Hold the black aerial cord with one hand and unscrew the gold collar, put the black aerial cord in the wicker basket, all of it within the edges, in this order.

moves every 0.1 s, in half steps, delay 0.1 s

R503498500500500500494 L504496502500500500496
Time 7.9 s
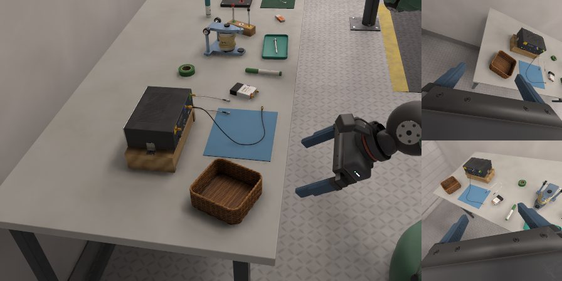C540 R580631586425558468458496591110e683682675 L537645399426561528523485596110e672640304

R490508490499498498500 L497502513501500502500
R473522473498494494486 L486508530504498505491
R453534456495492488500 L474514547509496508500
R441544445494490487492 L466518559510494510494
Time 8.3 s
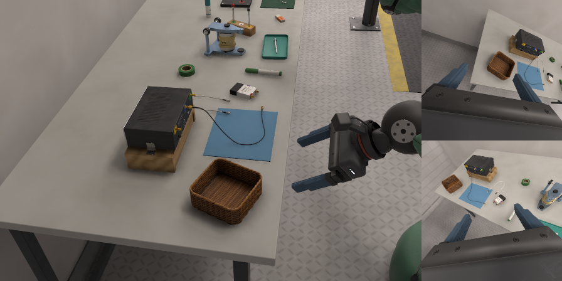C540 R574635580429561464455500589096e675685671 L534647405423557529523482596101e665650307

R436548438493488485500 L464520566512494511500
R438548437493486485493 L465520570510494512494
R442546439494486487500 L468518571510494512500
R442546439494488487491 L466518572513494513494
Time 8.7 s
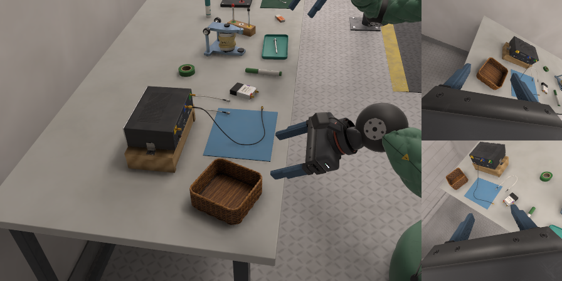C540 R560647566441567455447509584081e659691660 L525653419418549530520476595089e651670317

R440546440491488486500 L465518568513494513500
R439546439491488486492e435532434 L465520568512494511495e443590573
R439546439493488485500e434528433 L465520570510494512500
R439546439493488485493 L465520570511494514494
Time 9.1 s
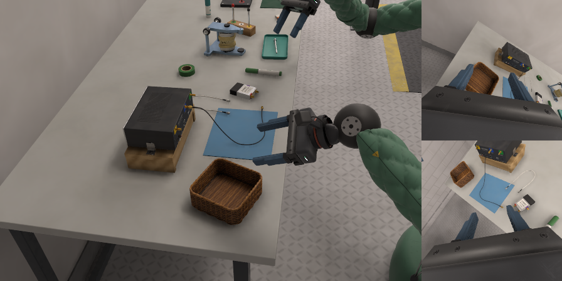C540 R546658552453570446441520578064e645697647 L516658434413539530518469593078e639688331

R440546440493488485500 L463520569513494513500
R439544439494488487492 L465520570512494511494
R439544439494488487500 L465518568512494511500
R439546439493488485492 L465520570513494513495e467574592
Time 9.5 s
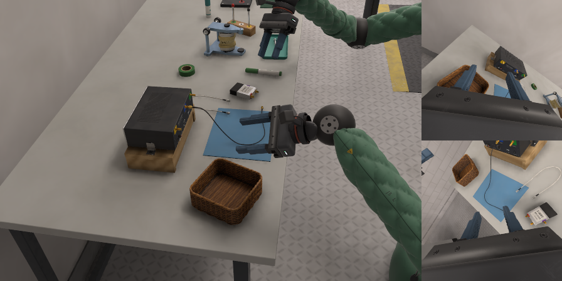C540 R532668538467572439437531571049e633699633 L507663449409528529517462591066e631703347

R439544442493488485500 L466520569510494512500e472574595
R438546440493488485492 L465520570510494512494
R438546440493488488500 L463518569513494513500
R439544439493488488492e447502417 L466518569513494513494
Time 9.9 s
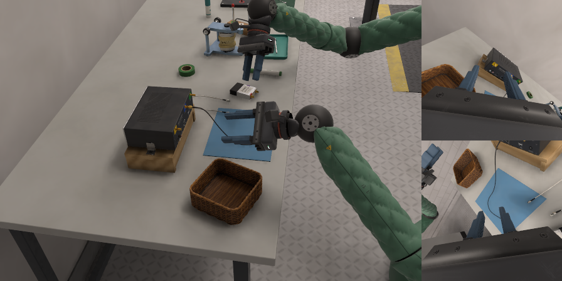C540 R518679524482572433434542563033e623700619 L498668463405518527517456588055e625717366

R442546439494488487500e449500413 L466520569512494511500
R448552440495490488496 L465522568512494511495
R460558442496494493500 L465520568512494511500e492550607
R478566448497498497500 L467520566510494512496e497546609
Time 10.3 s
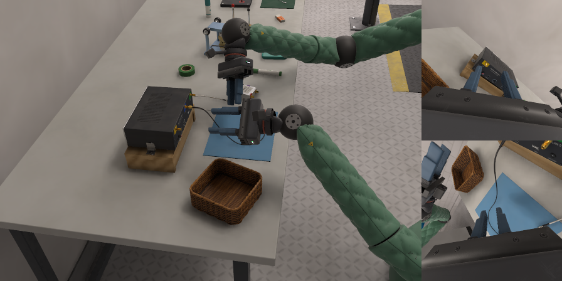C540 R506691510494571429434550556021e614700602 L490673478403508524517449585044e623728387

R490562456499500498500 L471516563510494512500e497538601
R497544471 L478512549508496509500e498528582
R500524482 L485506533507498505500
hold
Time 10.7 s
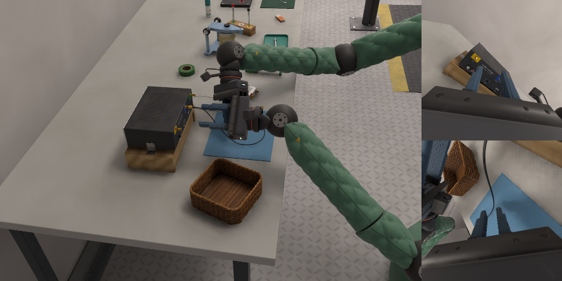C540 R505702503495570429434551555021e614704597 L484677488402500521518445582040e623735404

R503498500 L501498502
hold
hold
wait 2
R504494502 L504492502
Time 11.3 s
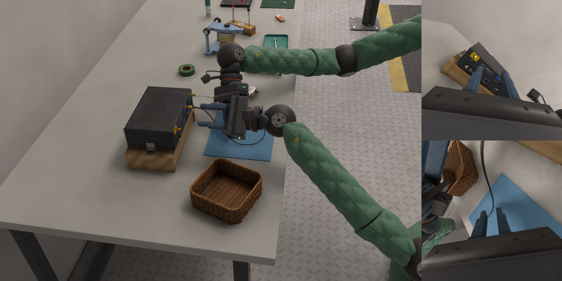C540 R505702503494570429434551556021e614704597 L484677488402500521518445582040e623735404

hold
hold
hold
R501504492
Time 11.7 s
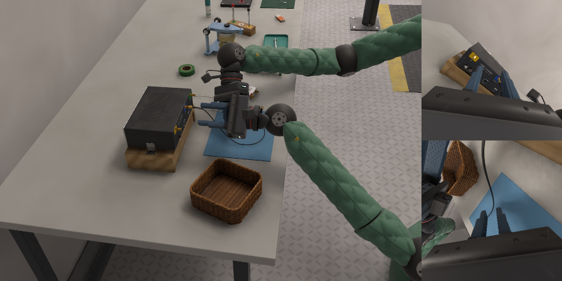C540 R505702503494570429434551556021e614704597 L484677489402500521518445582040e623735404

R500512482
R501516476
R499516477
R501516479
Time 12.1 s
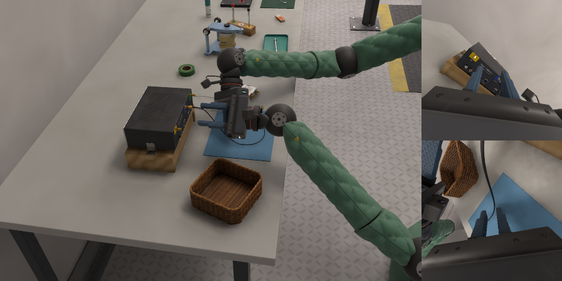C540 R504706498495570429434551556021e614705594 L484677488402500521518445582040e623735404

R500512482
R501504489
hold
hold
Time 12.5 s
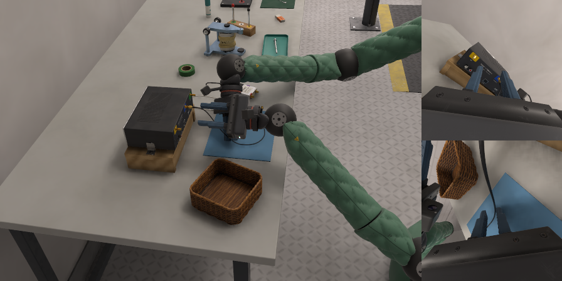C540 R504708495495570429434551556021e614706592 L484677488402500521518445582040e623735404

R503496503500500500479
hold
hold
hold
hold
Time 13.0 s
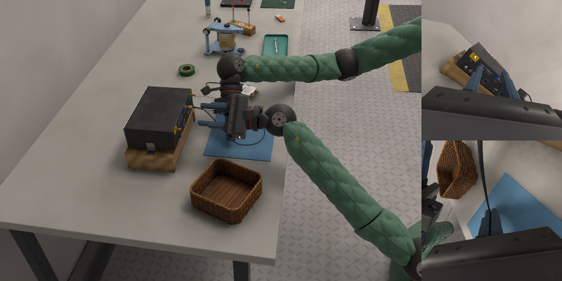C540 R504708496495570429434551556002e614706592 L484677488402500521518445582040e623735404

hold
R496482511
R489466525
R485456536
R483456542 L504496505
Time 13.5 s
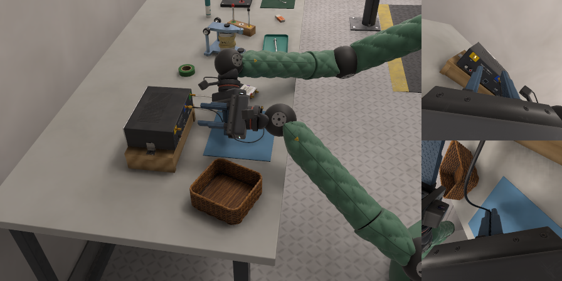C540 R502703500495570429434551556002e612702594 L484677488402500521518445582040e623735404

R479458551 L504502517
R478468555e486474501 L505508535
R476474559 L506516555
R475474557499500498500 L505520566498500501492
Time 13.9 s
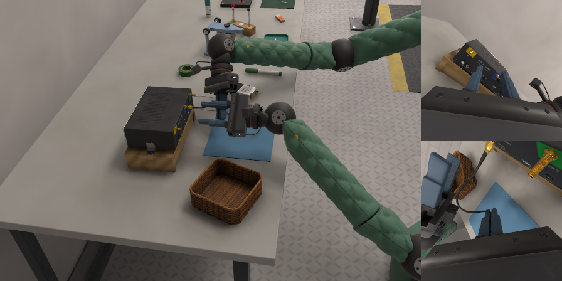C540 R496696511495570429434551555002e610697597 L484679495402500521518445582040e623736410

R478480549 L492516556
R485484538500502500500 L476508538500500500487
R492486522 L468500521
L470496511500500500494e480490532
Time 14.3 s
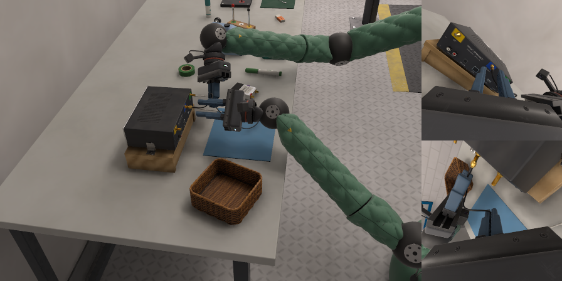C540 R492693520495570429435552556002e609693600 L479682505402500521518446582026e620736418

L474498506e482490525
R502498499 L477498506
L487494503
hold
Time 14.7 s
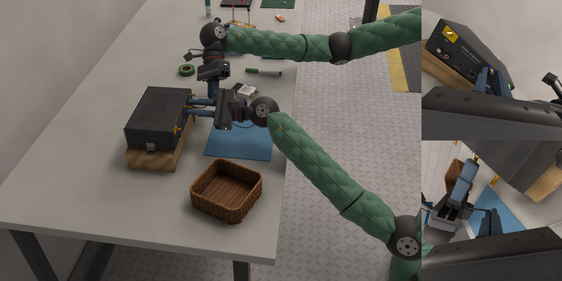C540 R492693520495570429435552556002e609693600 L474682506402500521518446582020e617734421

hold
R503496500
L502498499
hold
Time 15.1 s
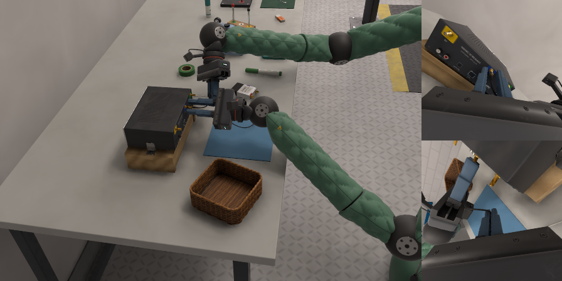C540 R492693520495570429435552556002e609693600 L474682506402500521518446582020e617734421

hold
R503496497 L502498499
hold
hold
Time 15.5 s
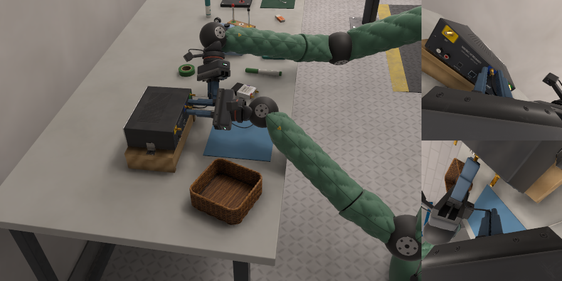C540 R492693520495570429435552556002e609693600 L474682506402500521518446582020e617734421

R502498499 L502496499
hold
hold
hold
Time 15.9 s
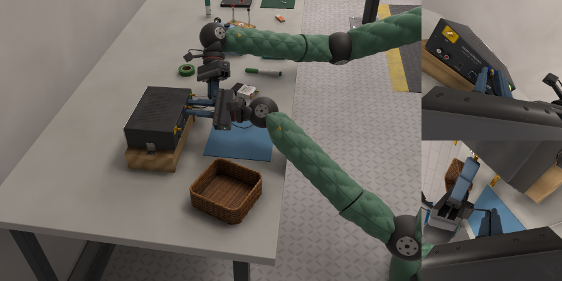C540 R492693520495570429435552556002e609693600 L474682505402500521518446582020e617734421

hold
hold
L503496500487500503496
L503494500471500509500
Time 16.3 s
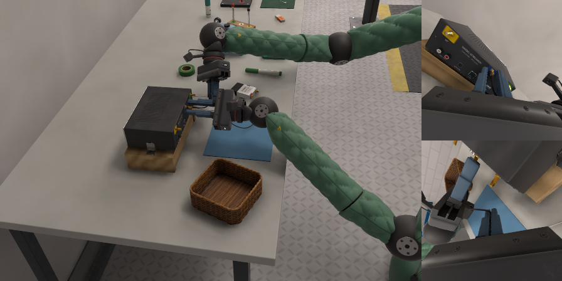C540 R492693520495570429435552556002e609693600 L474682506402500521518449584019e617733420

L502494499446500513500
L502496499426500517500
L502496496417500519500e450432430
L502496499417500519500
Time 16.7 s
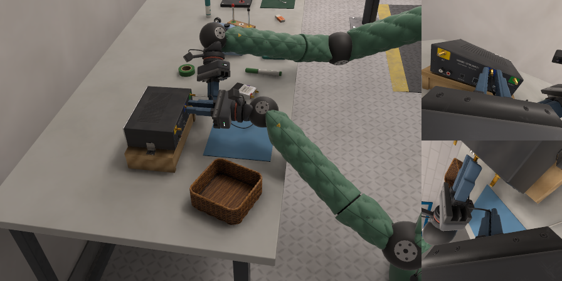C540 R492693519495570429435552556002e609693600 L474682506402500521521498598016e609722405

L502496499417500519500
L502496499416500517500
L503496500414502519500e457420458
L503496500414502519500
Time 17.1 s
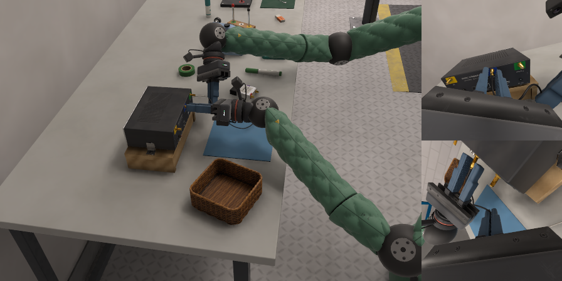C540 R492693519495570429435552556002e609693600 L474682505402499521516559579016e600706392

L503496500414500519500
L503496500423500517500
L503496500451500509500
hold
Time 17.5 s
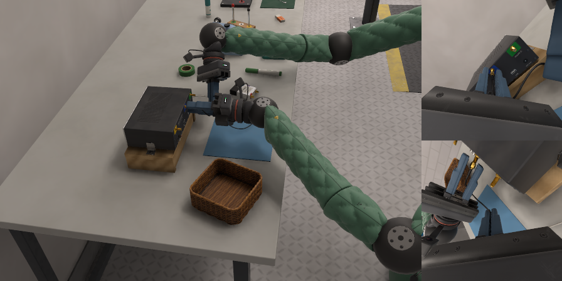C540 R492693519495570429435552556002e609693600 L474682505402499520507592538016e593691386

L503498500497502500500
L503496500500502500484
L503496500
hold
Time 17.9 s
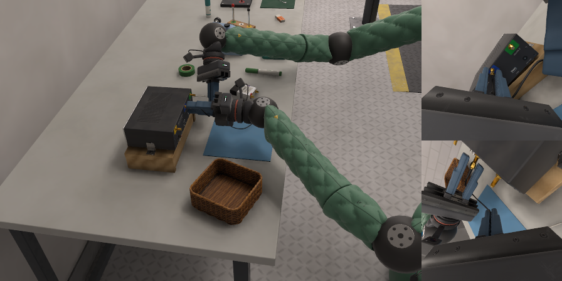C540 R492693519495570429435552556002e609693600 L474682505402500521508593536015e593690385

hold
hold
hold
L503494500507500499500
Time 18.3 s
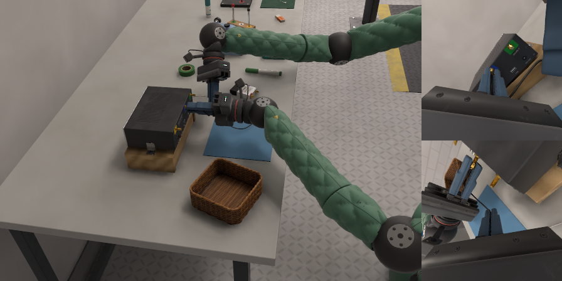C540 R492693519495570429435552556002e609693600 L474682505402500521508593536008e593690386

L503494500539500491500e500512513
L503494500573500484500
L503494500588500482500
L503494500592500479500
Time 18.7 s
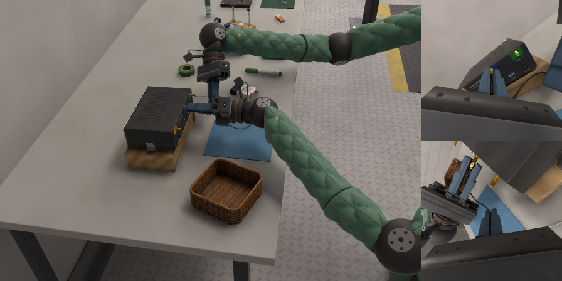C540 R492693519495570429435552556002e609693600 L474682505402500521515567572008e597699389

L504494502592500479500
R503496500 L504492502590500480500
L506494501590500480500
L504494499590498480500
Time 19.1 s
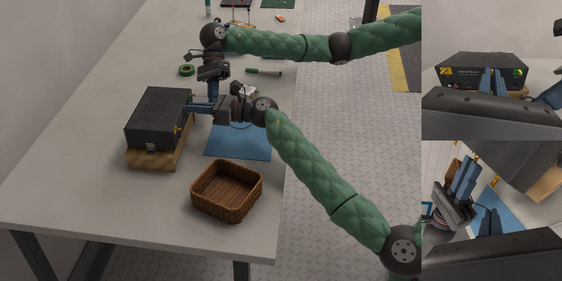C540 R492693519495570429435552556002e609693600 L474682506402500522522503598007e605716399

L504494499590498480500
L506494501588500482500e549574594
L506494501590500480500
L506494501592500479500
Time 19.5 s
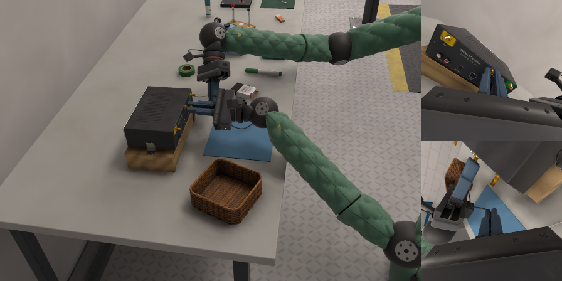C540 R492693519495570429435552556002e609693600 L474682506402500521517438577007e616732417

L507494499589500479500e550552614
L507494499592500479500
L507494499588500482500
L507494499590500480500
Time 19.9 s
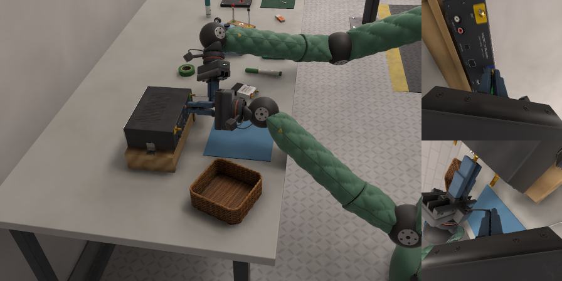C540 R492693520495570429435552556002e609693600 L474682505402500521505402520007e627742441

L507494499589500479500
L507494499583500481500e538504622
L507496499554500487500
L507496499517500496500
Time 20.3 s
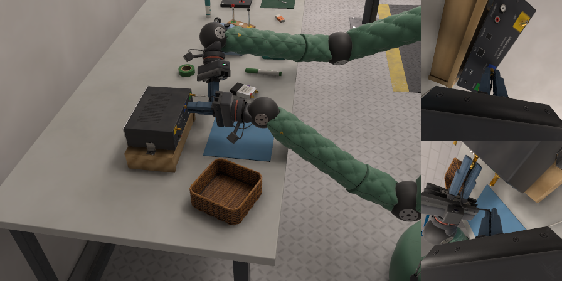C540 R492693520495570429435552556002e609693600 L474682505402500521492407464007e634744464

hold
R502496496 L509496498
L503496497500500500500
hold
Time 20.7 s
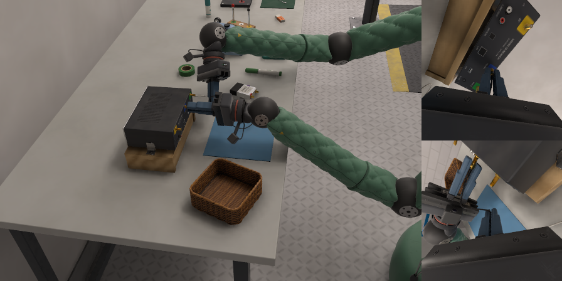C540 R492693520495570429435552556002e609693600 L474682505402500521492408463007e635744464

hold
R502498499
L502498499500500500500
hold
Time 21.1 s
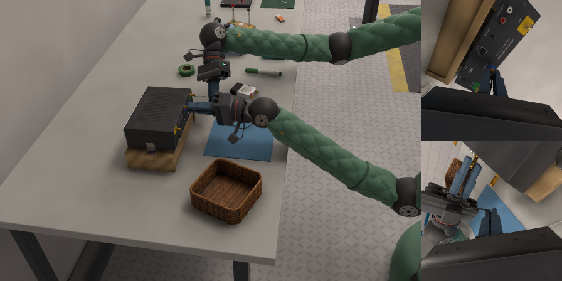C540 R492693520495570429435552556002e609693600 L474682505402500521492408462007e635744464

hold
hold
L502498496500500500510
L502498496500500500508
hold
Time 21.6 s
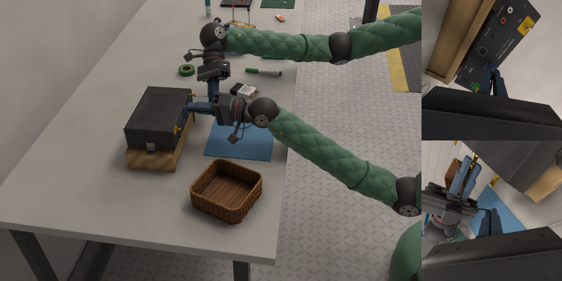C540 R492693520495570429435552556002e609693600 L474682505402500521492408462017e635744464

hold
L503494500
R503496497 L504494502490500503500
L507494502475500505500
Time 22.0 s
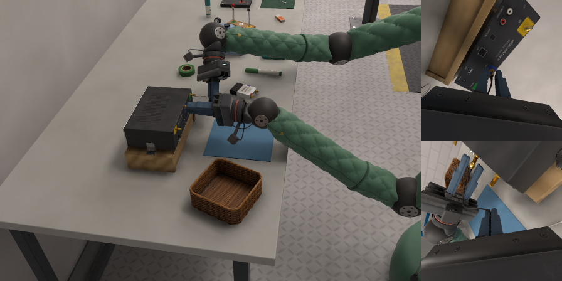C540 R492693520495570429435552556002e609693600 L475682505402500521493407465015e634744463

L507496499454500510500
L503496497433500516500
L502496496420500519500e452484394
L500496497413500520500
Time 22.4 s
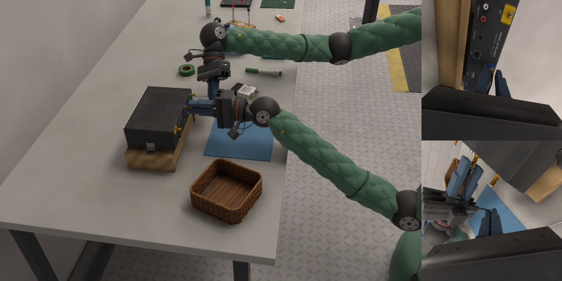C540 R492693520495570429435552556002e609693600 L475682506402500521502401510015e628743446

L502496499413500520500
L502496499414502519500e445456395
L502498499414502519500
L502496499416502520500
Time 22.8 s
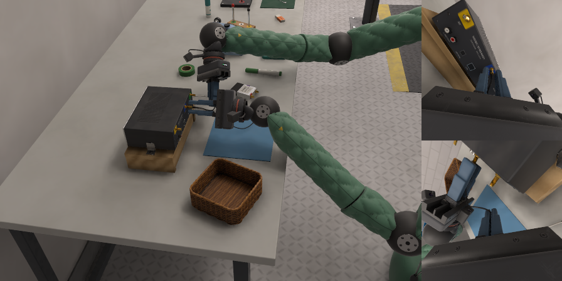C540 R492693520495570429435552556002e609693600 L475682506402500521515429569015e618735422

R503496500 L500496497413502520500
L500496500414500519500
L500494500414500519500e448426434
L501496502414502519500
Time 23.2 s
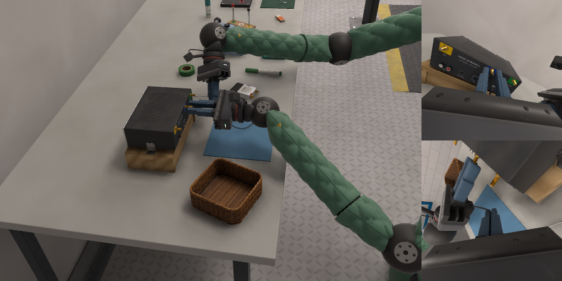C540 R492693519495570429435552556002e609693600 L475682506402500520520488597015e607720403

L502496499413502520500
L502496499413500520500
L501496502414500519500
L503494503416502517500
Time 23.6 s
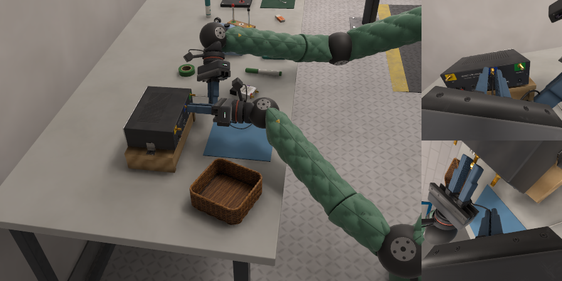C540 R492693519495570429435552556002e609693600 L475682505402499520517553583015e598702390

L501494502414500519500e464422478
L501496502414500519500
L501498502435500512500
L502496499473500504500
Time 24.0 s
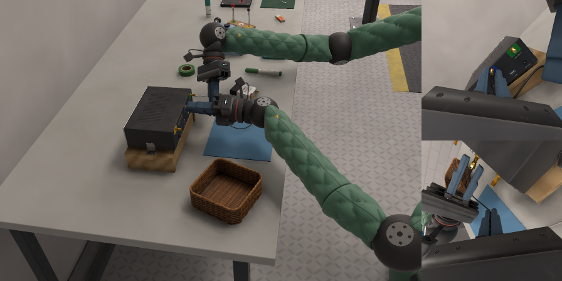C540 R492693519495570429435552556002e609693600 L474682505402499520508592539016e592686384

R501496502
L503496500502502499484
hold
hold
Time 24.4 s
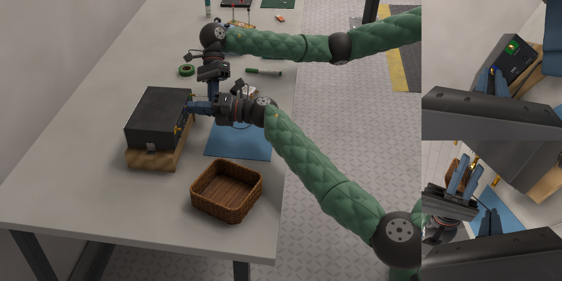C540 R492693519495570429435552556002e609693600 L474682505402500521508593536007e591685384

L503494500
hold
L503494500525500495500e498504510
L503494500561500486500e506528516
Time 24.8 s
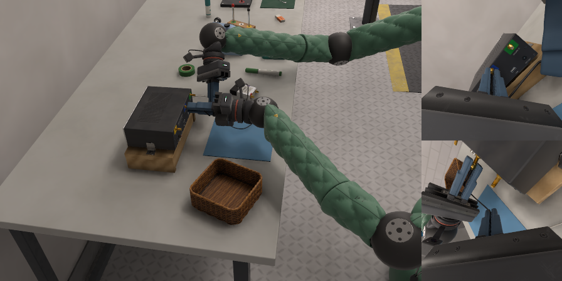C540 R492693519495570429435552556002e609693600 L474682505402500521509590543007e591685384

L504494502584500483500
L504494502593500481500
L504494502592500479500
L506494501592500479500
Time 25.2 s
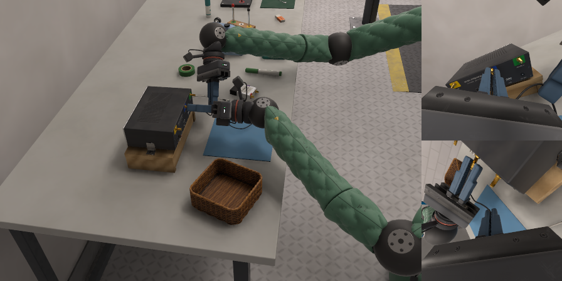C540 R492693519495570429435552556002e609693600 L475682505402501521519545587007e597700389

L506492501593500481500
L506492501593500481500
L506492501593500481500
L507492499592500479500e549584584
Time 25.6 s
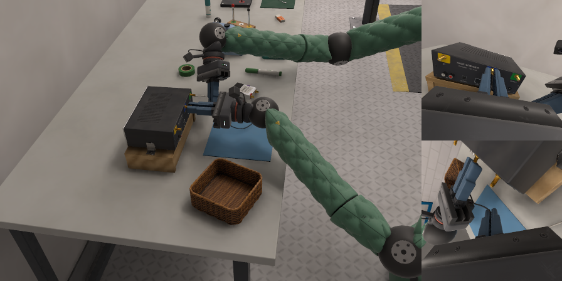C540 R492693519495570429435552556002e609693600 L475682506402500521521477595007e606717400

L506492498592500479500e551580593
L506492498593498481500e550572599
L506492498593498481500e550566604
R503496500 L506494498592500479500e549558610
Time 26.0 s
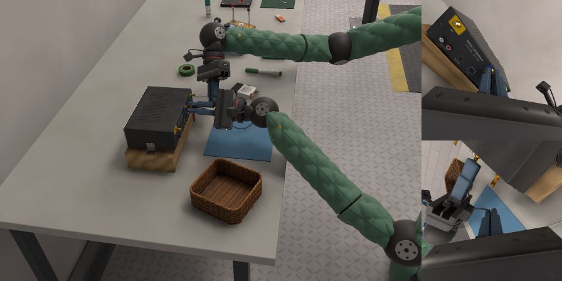C540 R492693520495570429435552556002e609693600 L475682506402500521512419558007e617733419

L507494496592500479500
L507494496593498481500
L507494496594498479500
L507494496593500478500
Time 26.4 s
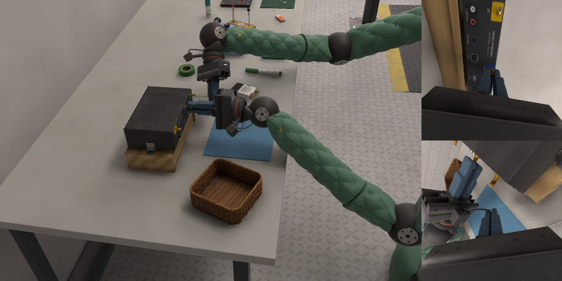C540 R492693520495570429435552556002e609693600 L475682506402500521499400494007e627743444

L507496496570500484500e535510596
L507496496532500495500e516502551
Le503498516
R502498496
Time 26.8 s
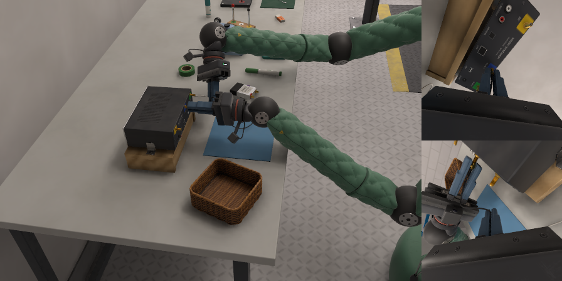C540 R492693520495570429435552556002e609693600 L475682506402500521492407464007e632744456

L509496495
hold
L503496497
hold
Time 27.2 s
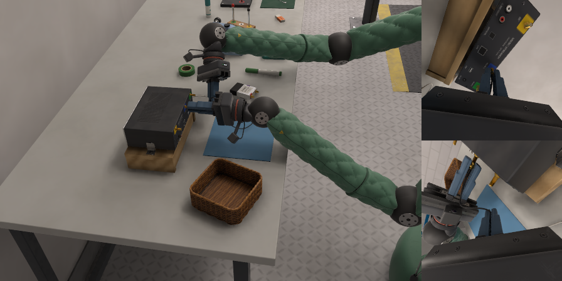C540 R492693520495570429435552556002e609693600 L475682506402500521492407464007e632744456

R502496499
R502496499
L502498499
hold
hold
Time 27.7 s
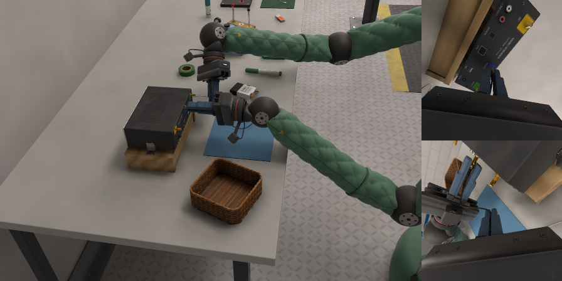C540 R492693520495570429435552556002e609693600 L475682506402500521493407463007e632744456

hold
hold
L502498499500500500510
L502498499500500500508
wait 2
